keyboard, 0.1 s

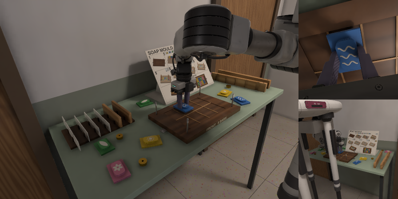R 130 393 741, 0 100 1, 80 0 60, 33. Base. Camera 445, -3 44 90, 100 7 0

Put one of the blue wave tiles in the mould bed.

> d1 f3 x12
